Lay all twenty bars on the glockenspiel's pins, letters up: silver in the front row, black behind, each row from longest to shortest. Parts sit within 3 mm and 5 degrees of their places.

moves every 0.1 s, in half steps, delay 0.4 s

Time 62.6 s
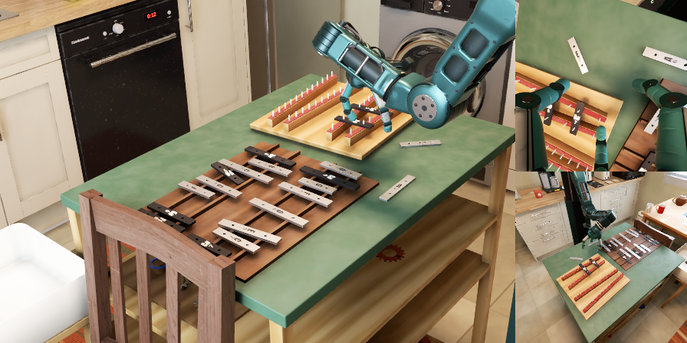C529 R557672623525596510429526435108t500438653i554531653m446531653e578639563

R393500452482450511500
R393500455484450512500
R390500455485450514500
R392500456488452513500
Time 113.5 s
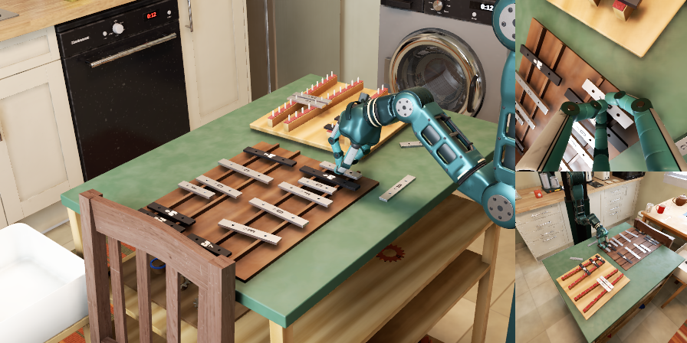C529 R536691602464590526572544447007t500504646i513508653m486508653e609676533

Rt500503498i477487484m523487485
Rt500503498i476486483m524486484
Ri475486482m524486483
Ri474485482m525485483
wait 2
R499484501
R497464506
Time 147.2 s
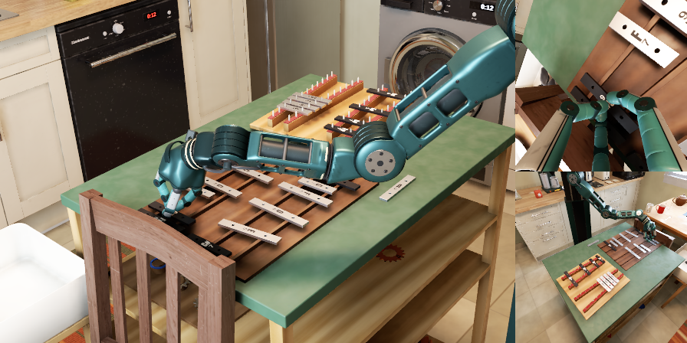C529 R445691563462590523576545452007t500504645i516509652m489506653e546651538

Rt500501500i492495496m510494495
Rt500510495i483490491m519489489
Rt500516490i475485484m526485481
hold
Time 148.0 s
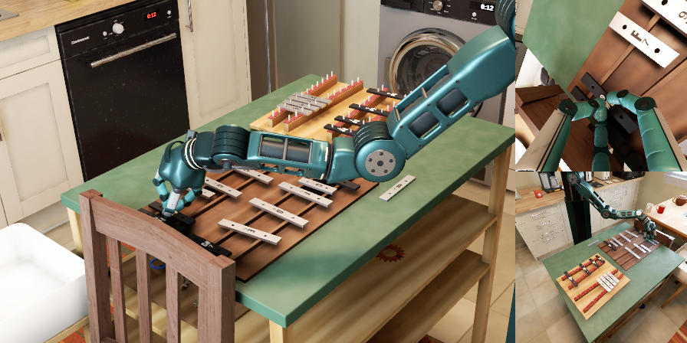C529 R445691563462590523576545452005t500501647i516509652m489506653e546651538

hold
Rt500501500i492495497m509495495
Rt500510495i483490491m519489488
Rt500516490i475485484m526485481
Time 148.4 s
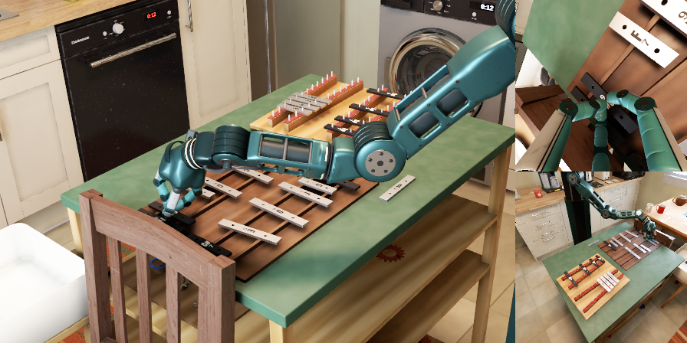C529 R445691563462590523576545452004t500500648i516510652m489506653e546651538

Rm526485480
Rt500504497i481489489m520489487
Rt500495503i489494495m512493493
Rt500490505i496498498m506497497
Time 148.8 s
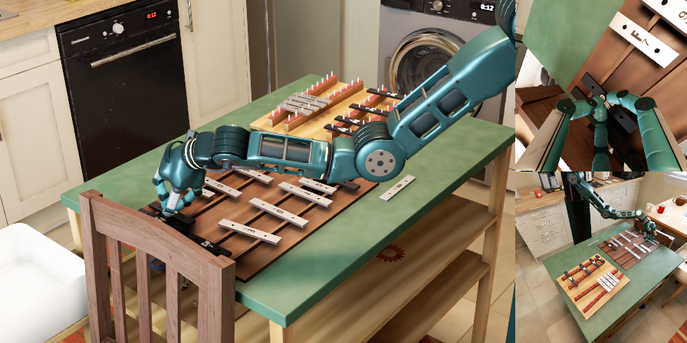C529 R445691563462590523576545452006t500497650i516510652m489506653e546651538

hold
hold
Rt500501500i492495496m509495495
Rt500510495i483490491m519489488
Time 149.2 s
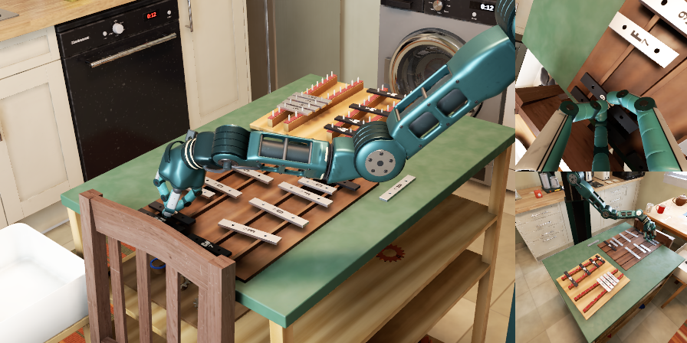C529 R445691563462590523576545452006t500502646i516509652m489506653e546651538

Rt500516490i475485483m526485480
hold
Rt500504498i481489490m520489487
Rt500495503i489494495m512493493
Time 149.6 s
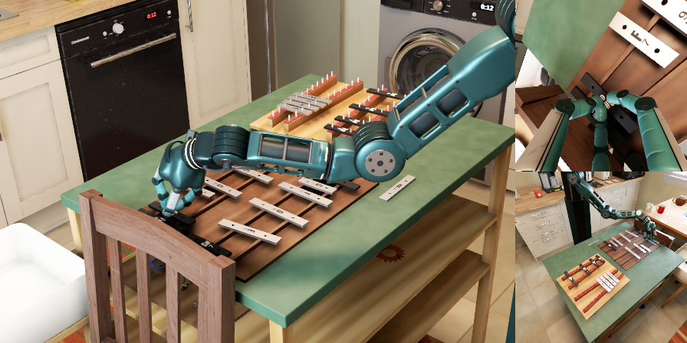C529 R445691563462590523576545452008t500494650i517510652m489506653e546651538

Rt500491505i496498498m506497497
hold
hold
hold
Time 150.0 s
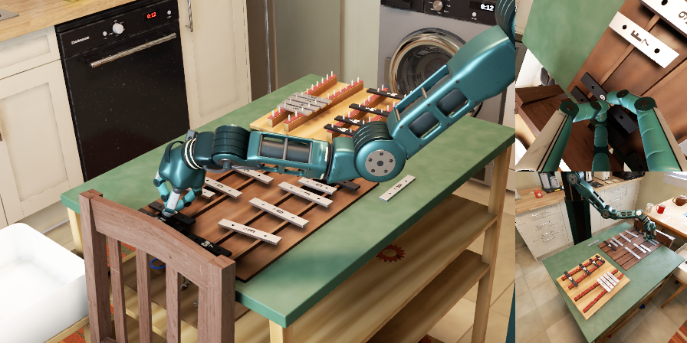C529 R445691563462590523576545452006t500503646i516509652m489506653e546651538

Rt500505498i487493494m514492492
Rt500513492i478487487m523487484
Rt500515491i475485484m526485481
Rt500509494i477487486m523486483
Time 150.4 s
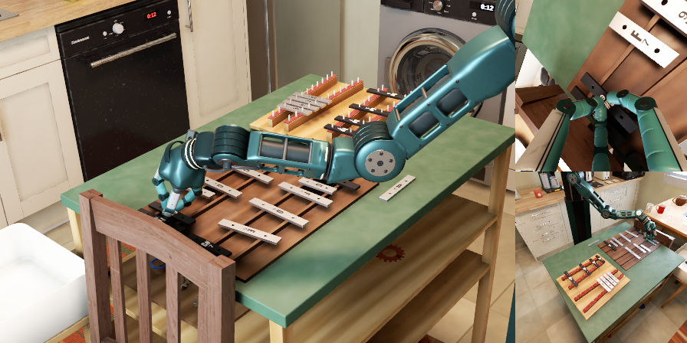C529 R445691563462590523576545452008t500495650i517510652m489506653e546651538

Rt500499500i485491492m516491490
Rt500492504i494496497m508495496
Rt500491505i496498498m506497497
Rt500493504
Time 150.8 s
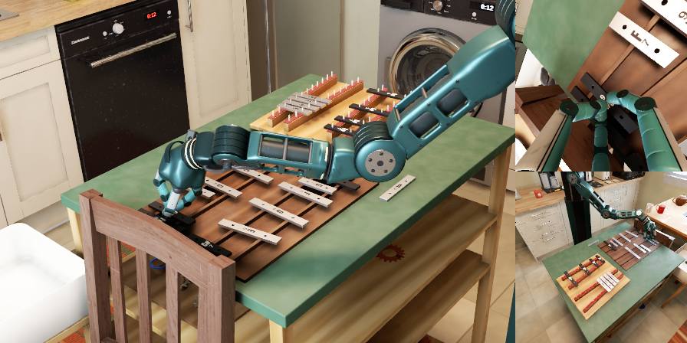C529 R445691563462590523576545452006t500503646i516509652m489506653e546651538

hold
Rt500504498i489494495m512493493
Rt500512493i480488489m521488486
Rt500516490i475485484m526485481
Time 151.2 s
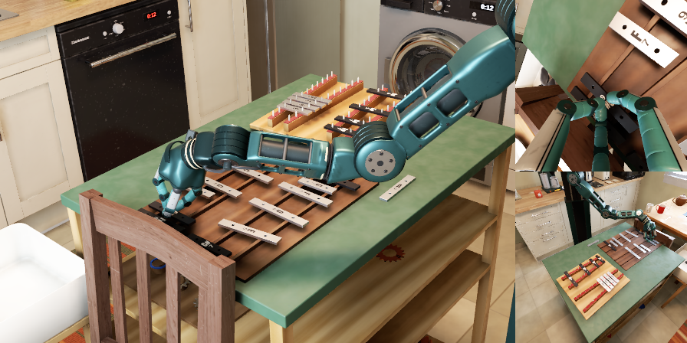C529 R445691563462590523576545452007t500496650i517510652m489506653e546651538

hold
Rt500503499i481489490m520489487
Rt500495503i489494495m512493493
Rt500490505i496498498m506497497
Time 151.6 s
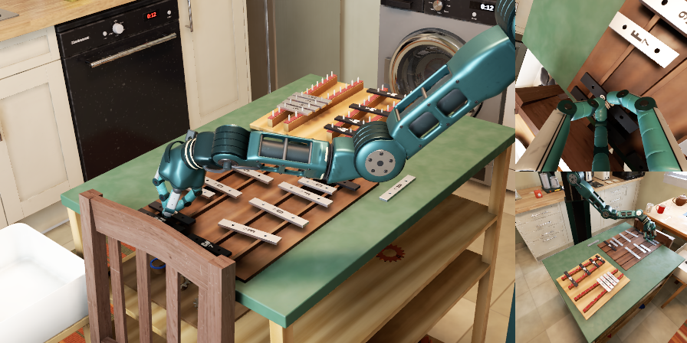C529 R445691563462590523576545452004t500500648i517510652m489506653e546651538

hold
hold
Rt500500501i493496497m508495495
Rt500509495i483490491m518490489
Rt500516490i475486484m526485481
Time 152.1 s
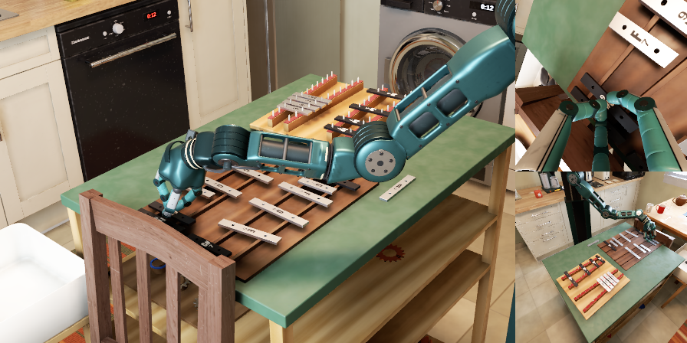C529 R445690563462590523575545452004t500500648i516509652m489506653e546651538

Ri475485484
Rt500505497i480489489m521488486
Rt500496503i488493495m513493493
Rt500491505i496498498m506497497
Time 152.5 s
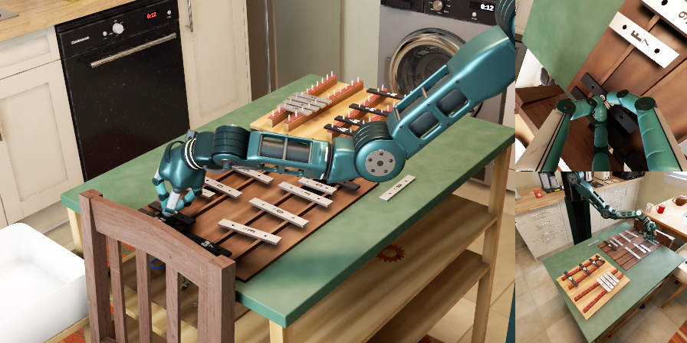C529 R445691563462590523576545452007t500496650i517510652m489506653e546651538

hold
hold
hold
Rt500506497i486492493m515491491
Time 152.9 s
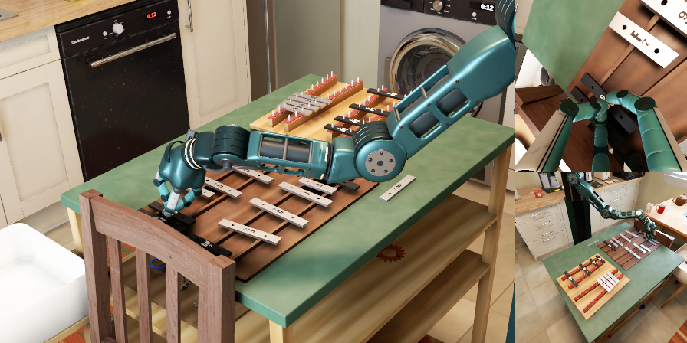C529 R445691563462590523576545452006t500503646i516509652m489506653e546651538

Rt500513492i477487487m523486484
Rt500515491i475485484m526485481
Rt500508495i478487487m523487484
Rt500498501i486492493m515491491
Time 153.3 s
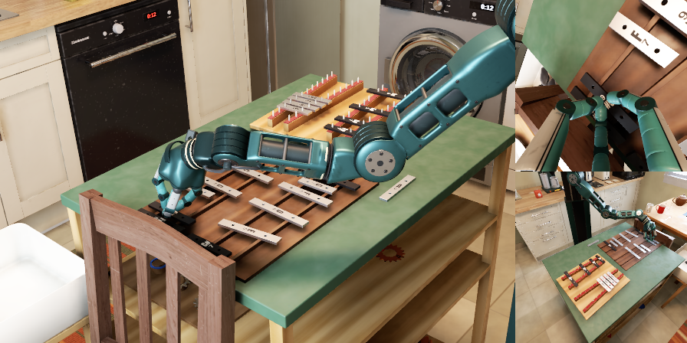C529 R445691563462590523576545452008t500495650i517510652m489506653e546651538

Rt500492505i494497498m507496497
Rt500491505i496498498m506497497
hold
Rt500496502
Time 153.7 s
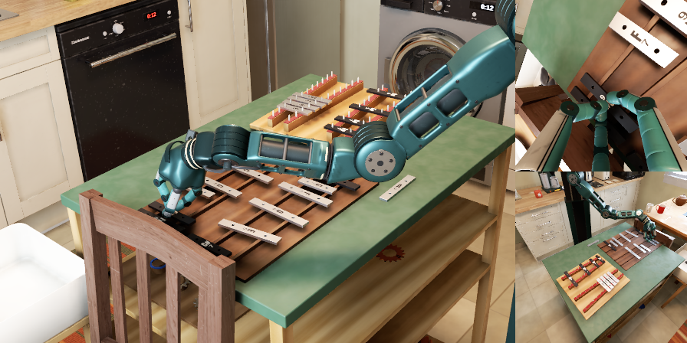C529 R445691563462590523576545452006t500503646i516509652m489506653e546651538

Rt500503498i491495496m510494494
Rt500511494i482489490m519489487
Rt500516490i475485484m526485481
Rm526485480
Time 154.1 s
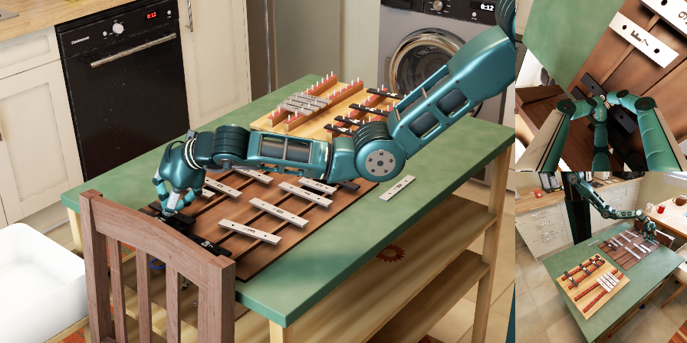C529 R445691563462590523576545452008t500494651i517510652m489506653e546651538

Rt500503498i482490490m519489487
Rt500495503i490494496m511494494
R500502500t500491505i496498498m505497497
R500490500502502504500t500492504
R500472503503504511500
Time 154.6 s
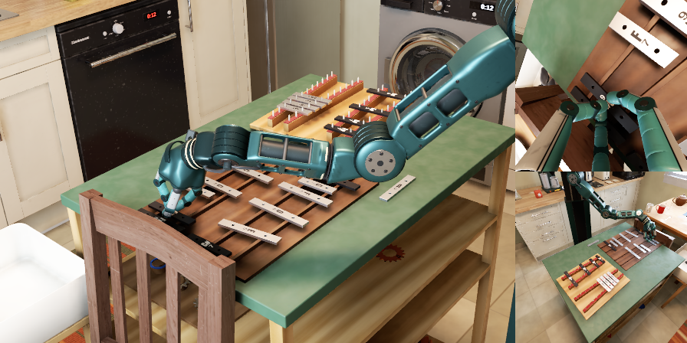C529 R445691563462590523576545452007t500503646i516510652m489506653e546651538

R500450508507504519500t500499501i494496498m508496496
R508436515508506526500t500508496i484491492m517490490
R526430531512510532500t500515491i476486485m525486482
R546432550515512537500
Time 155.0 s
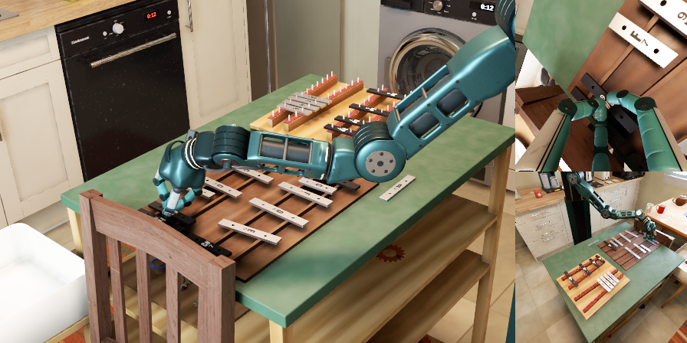C529 R446690563461589524575545452007t500497650i516510652m489506653e547651538

R566448565517512537500t500505497i483490490m517490489
R580468572519512536500t500496502i491495496m509495495
R587482576520508532500t500493503i495497498m504498498
R590488576520504526500t500494502
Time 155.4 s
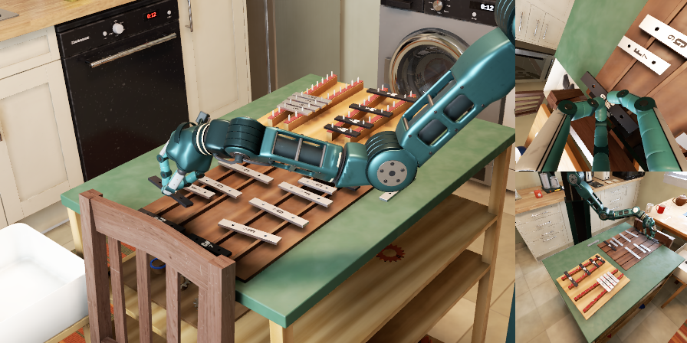C529 R447677567447579531563561452005t500499649i517510653m490506653e553657537

R590492576521502522500
R590494576521498519500t500504498i489493494m511493493
R590496576520494513500t500512494i480488488m521488486
R589496575520492510500t500516491i474485483m526485481
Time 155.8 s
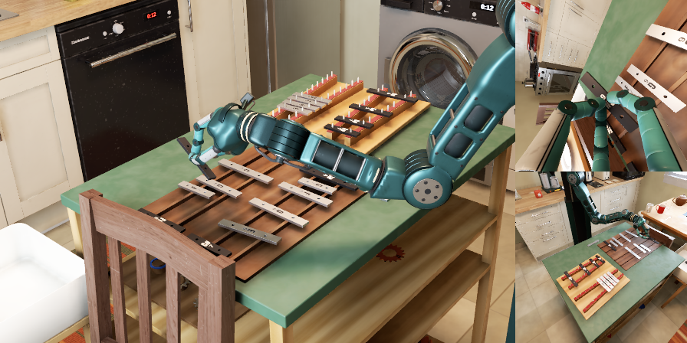C529 R463668582432558545540581457006t500497649i517510653m490506653e572668540

R574496561514492505500t500512493i476486484m524486482
R558498547510492501500t500503498i483490490m517490489
R547498540507492498500t500494503i492495496m509495495
R550498546507492495500t500491504i496498498m504497498
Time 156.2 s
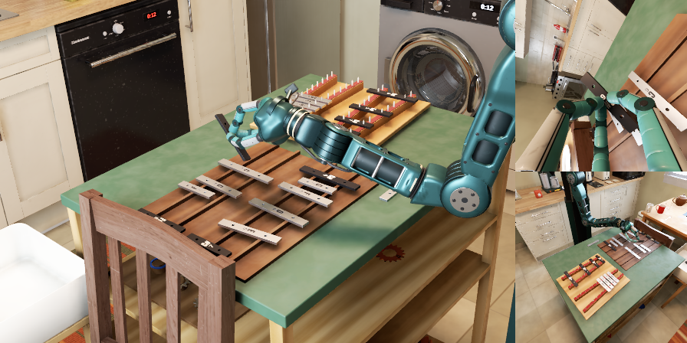C529 R480666596425542551530590469007t500496650i517510653m490506653e591674541

R565498562507490490500
R582502577505488483500
R589504586502488477500t500503498i490494495m510494494
R588506588499492475500t500511494i481489489m519489487
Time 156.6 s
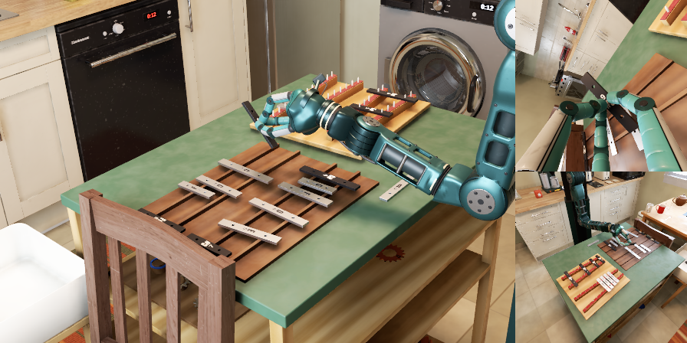C529 R496666610420535549529594481004t500500648i517510653m490506653e600676540

R585508588494496471500t500516490i474485483m526485480
R587510586491498468500t500513492i475486483m525486481
R588510585487500467500t500503499i483490490m518490488
R589510583484502467500t500495503i491495495m509495494
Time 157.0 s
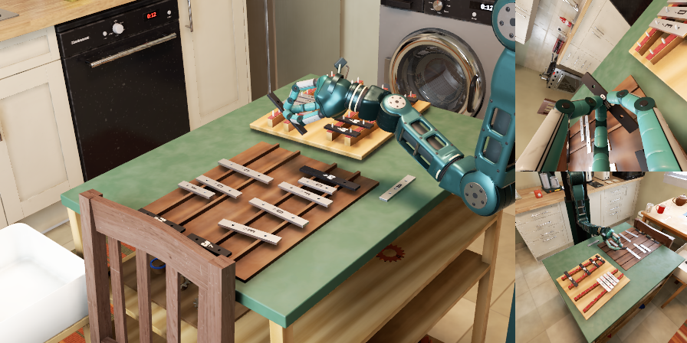C529 R513666625421542543541590487008t500494650i517510653m490506653e601675545

R591512582483504468500t500491505i496498498m505497498
R588512579481508470500
R583512575482510473500
R576516568482510475500t500503498i490494495m511494493
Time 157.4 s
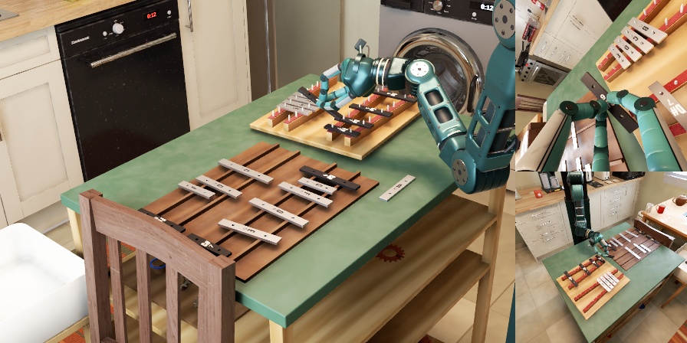C529 R532669644431562538560578483006t500502646i517510652m490506653e600672560

R564520555483508480500t500512493i481489489m520488486
R549522541485506484500t500516490i474485483m526485480
R535524527488506489500t500513492i475485483m525486481
R523520516491504492500t500503498i482490490m518490488
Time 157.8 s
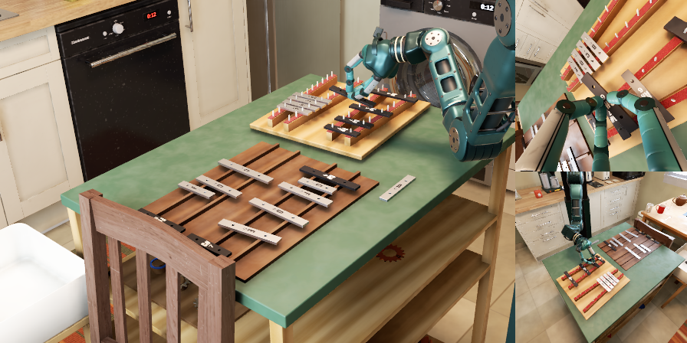C529 R552672661449580531574560470008t500494651i517510652m490506653e602664578

R512510505t500495503i491495496m509495495
Rt500492504i495497498m504498498
Rt500493503
R500498500
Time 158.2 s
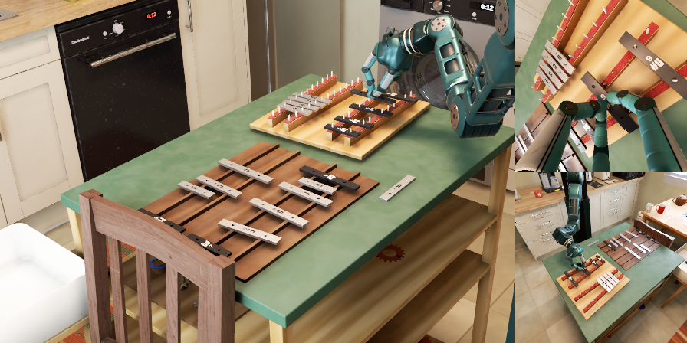C529 R563677670460589523579546460005t500502647i517510652m490506653e604658588

Rt500503499i490494495m510494494
Rt500511494i481489489m519489487
Rt500516490i474485483m526485480
Rt500512493i476486485m525486482
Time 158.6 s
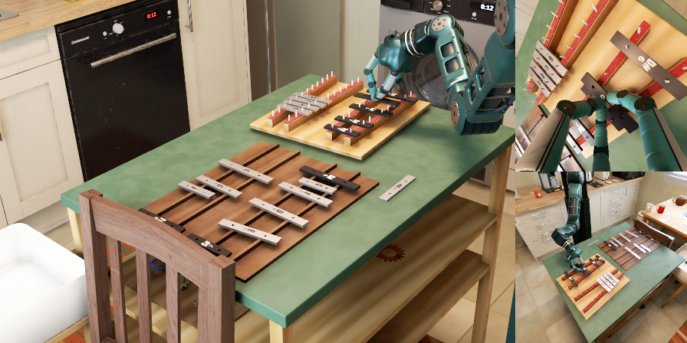C529 R565679671462590522579544458007t500495650i517510652m489506653e604657589

Rt500502499i483490491m517490489
Rt500494503i492495496m509495495
Rt500491504i496498498m505497497
hold
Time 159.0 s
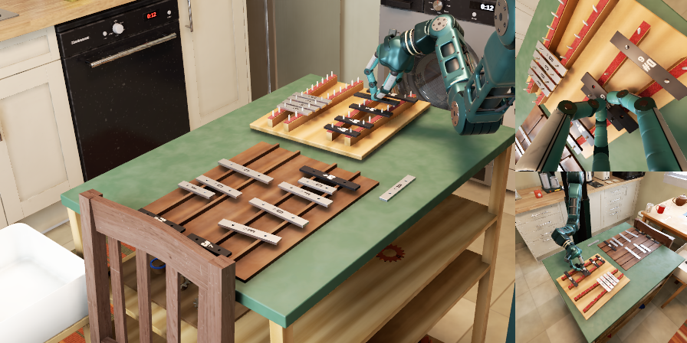C529 R565679671462590522579544458005t500501647i517510652m490506653e604657589

R500500500t500495503
Rt500504499i489493494m512493493
Rt500512494i479488488m520488486
Rt500516490i474485483m526485481
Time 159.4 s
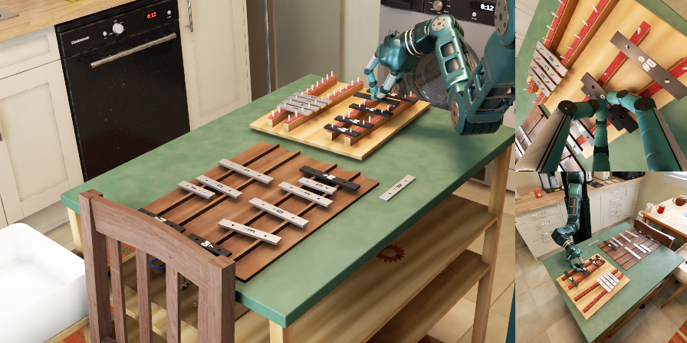C529 R565679671462590522579544458005t500499648i516510653m489506653e604657589

Rt500511493i476486485m523486483
Rt500502499i484491491m516491490
Rt500494503i492496496m508496496
Rt500492504i496497498m504498498
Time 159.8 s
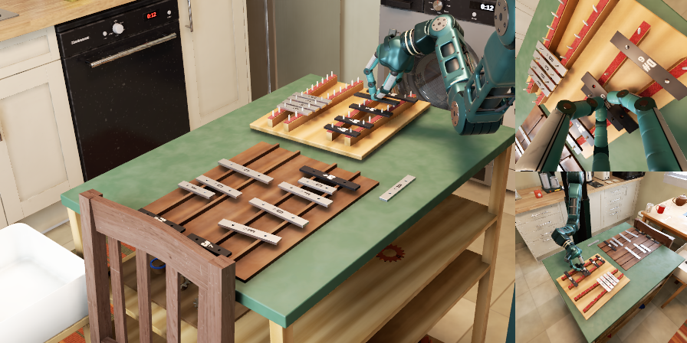C529 R565679671462590522579544458006t500497649i517510653m490506653e604657589

hold
hold
Rt500504498i489494494m511493493
Rt500512493i480488488m520488486
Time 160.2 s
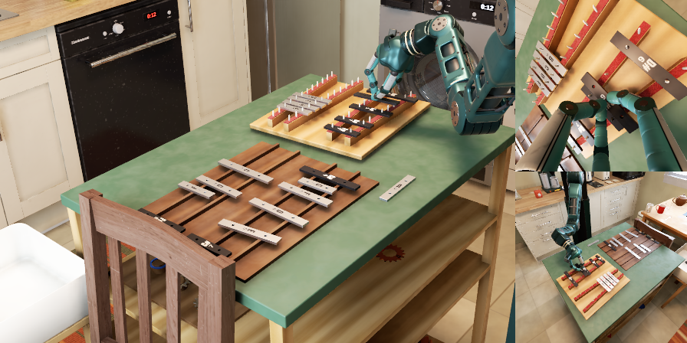C529 R565679671462590522579544458004t500500648i517510653m490506653e604657589

R500502500t500516490i474485483m526485480
R500504500t500511493i476486485m524486483
R499508501501500499500t500501500i484491492m516490490
R499510501t500493504i493496497m508495496
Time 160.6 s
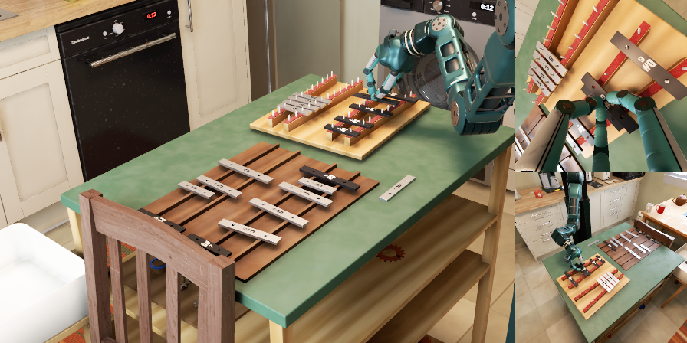C529 R565679671462590522579544458008t500495650i517510653m490506653e604657589

R500510500t500491504i496498498m505497497
R501510499m505497497
R501512499
R500512500t500505498i488493493m513493492
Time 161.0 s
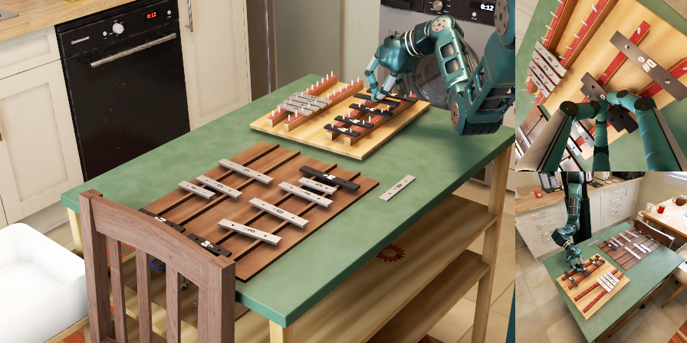C529 R565680671462590523580544459006t500502646i516509653m489506653e604657589

R500510500t500513493i479488487m521488485
Rt500516491i474485483m526485481
Rt500511493i476486485m524486483
Rt500501499i484491491m516491489
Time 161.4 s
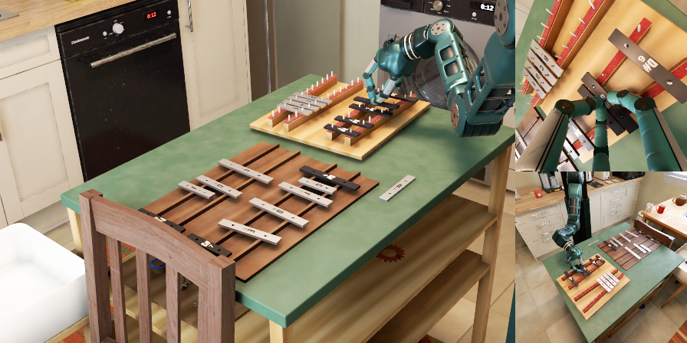C529 R565682671462590523580544459008t500494650i517510653m490506653e604658588

Rt500493503i493496496m508495495
Rt500491504i496498498m505497497
Rm505497498
Rt500496502
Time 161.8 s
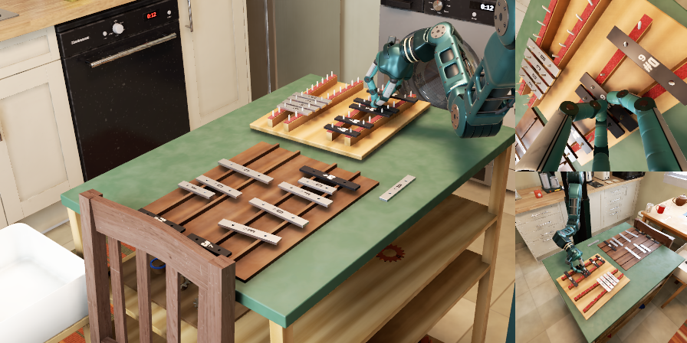C529 R565684671462590523580544459006t500503646i516509653m489506653e604658587

Rt500505498i488493494m513493492
Rt500513493i479488487m522488485
Rt500516490i474485483m526485480
Rt500510494i477487486m523487483
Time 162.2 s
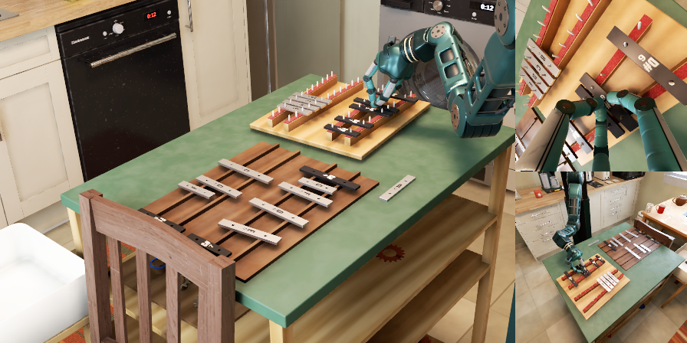C529 R565683671462590523580544459008t500495650i517510652m489506653e604658587

Rt500501500i485491492m516491490
Rt500493504i493496497m507496496
Rt500492504i496498498m505497497
Rt500493503
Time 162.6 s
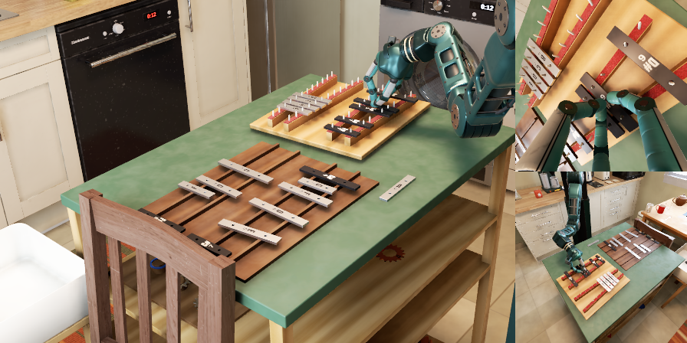C529 R565683671462590523580544459005t500501647i517510652m490506653e604658587

hold
Rt500500501i494496497m507496496
Rt500508496i484491492m516491490
Rt500515491i475486484m525486482
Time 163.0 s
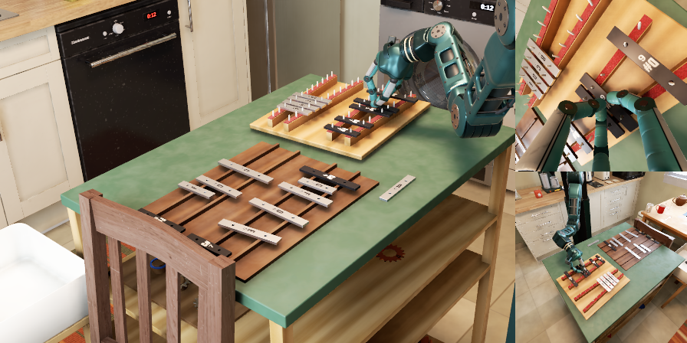C529 R565683671462590523580544459006t500498649i516510652m489506653e604658587

Rt500515490i474485483m526485480
Rt500507496i479488488m521488486
Rt500498501i487493493m513492492
Rt500491505i496498498m505497497
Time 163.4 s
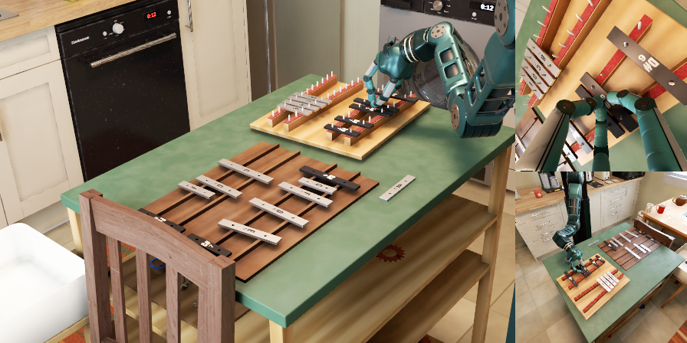C529 R565683671462590523580544459007t500496650i517510652m490506653e604658587

Rt500492504m505497498
hold
Rm505497497
Rt500506497i487492493m514492491
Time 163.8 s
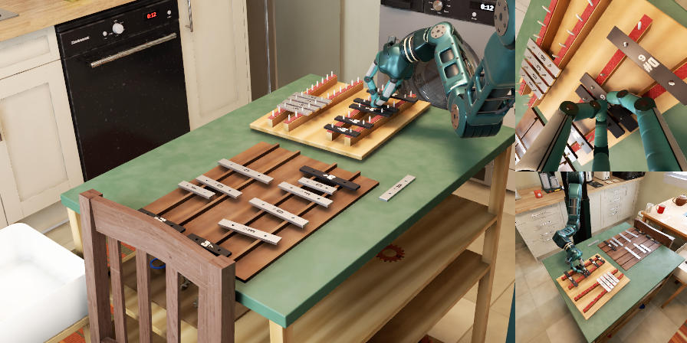C529 R565683671462590523580544459005t500502647i516510653m489506653e604658587

Rt500513492i478487487m522487484
Rt500516490i474485483m526485480
Rt500510494i477487486m523487484
Rt500501500i485491492m516491490
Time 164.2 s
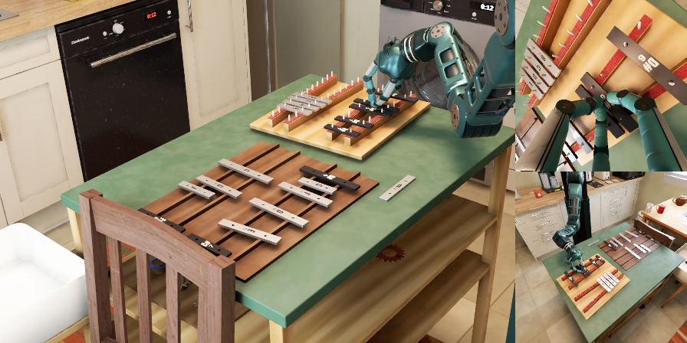C529 R565683671462590523580544459008t500494651i517510653m490506653e604658587

Rt500493504i493496497m507496496
Rt500492504i496498498m505497497
Rt500493503
hold
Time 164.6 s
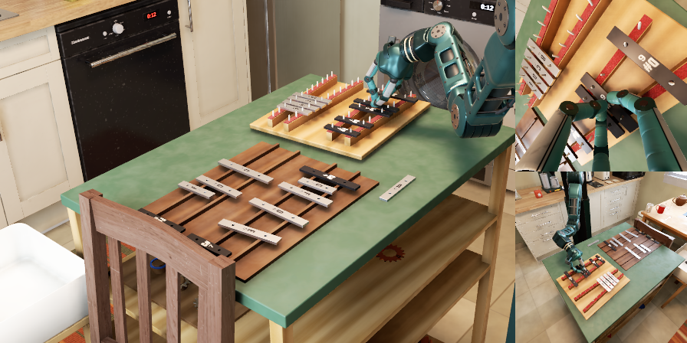C529 R565683671462590523580544459006t500502646i517510653m490506653e604658587

Rt500501500i492495496m509495495
Rt500510495i482490490m518490488
Rt500516490i474485483m526485481
hold
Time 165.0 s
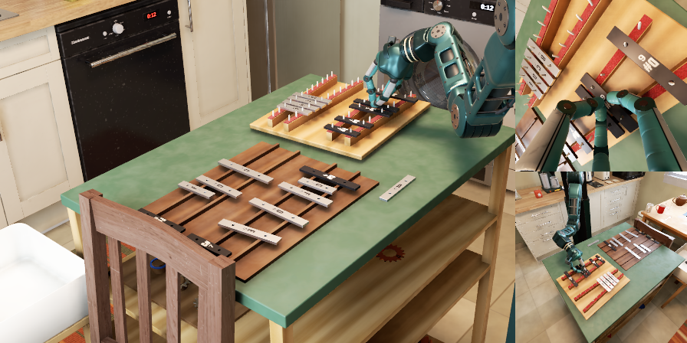C529 R565683671462590523580544459007t500496650i517510653m490506653e604658587

Rt500505497i481489489m519489487
Rt500499501i485491492m516491490
Rt500492503i490494494m509495493
Rt500482504i498499498m498501498
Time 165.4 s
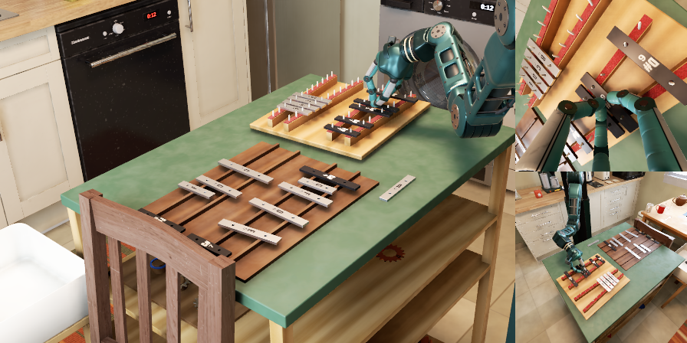C529 R565683671462590523580544459004t500500648i517510653m490506653e604658587

Rt500480504i503502500m490506500
Rt500481504i504502500m490506500
Rm491505501
Rt500495501m497502500
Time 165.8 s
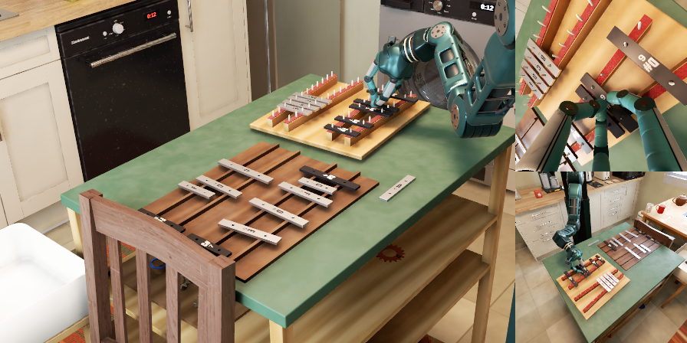C529 R565683671462590523580544459005t500500647i516510652m489506653e604658587

Rm498501500
R499498499501500501500m498501501
R494484497506498505500
R485468492512498511500
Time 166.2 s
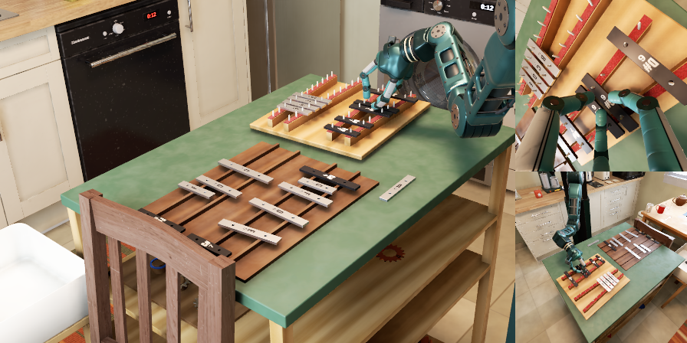C529 R565683671462590523580544459027t500478652i519511652m481511652e604658587

R468460476516498518500m500500501
R447464455520496523500m501500500
R429480433518492527500
R415496415516492530500
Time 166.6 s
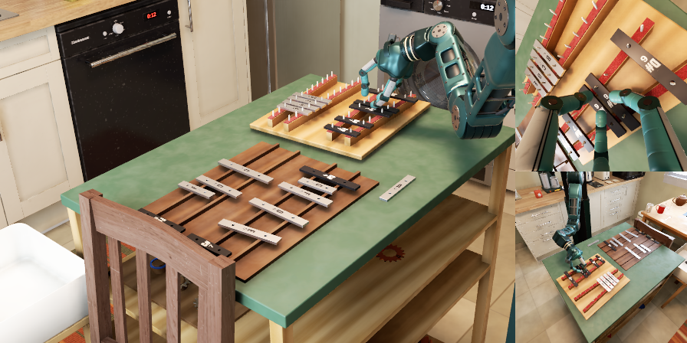C529 R564681671460588525579548461030t500477652i520512652m479512653e604659587

R410504408513492530500
R407504408513494530500
R407504408511496529500
R407502408508498526500
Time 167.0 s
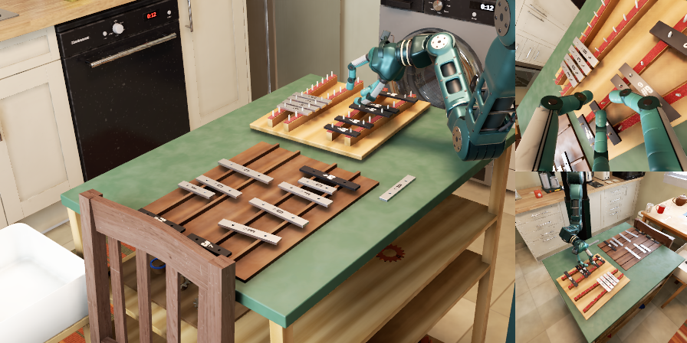C529 R551674660444575535570565471030t500477652i520512652m479512653e603665576

R406500410507500525500
R406500410507502525500
R407502408504502522500
R408500411502504518500
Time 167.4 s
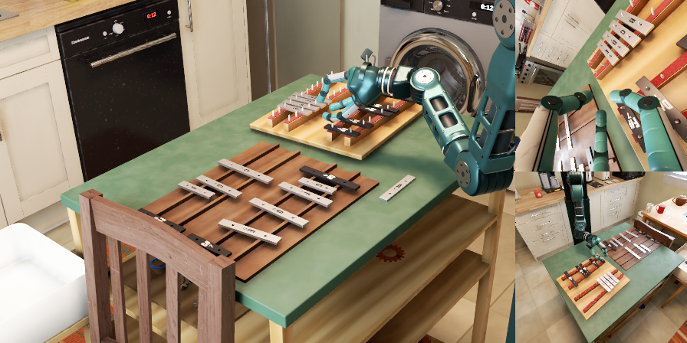C529 R531675640429558538555581480030t500477652i520512652m480512653e601673556

R406498413501506511500
R411498420499506507500
R430498437499506504500
R450500454500504500500
